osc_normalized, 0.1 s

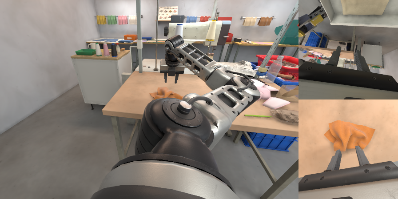R 58 -734 919, 0 -43 -90, -100 -1 0, 42. L 449 122 949, -18 -69 -70, 96 -26 0, 41. Base. Head -80 31. Camera 56 -88 1189, 15 -84 -52, -98 -18 0

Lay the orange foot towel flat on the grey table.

[-0.005, -0.005, -0.003, 0.007, 0.001, -0.035, 0.24, 0.000, 0.000, 0.000, 0.000, 0.000, 0.000, 0.25, 0.000, 0.000, 0.000, 0.000, 0.000]
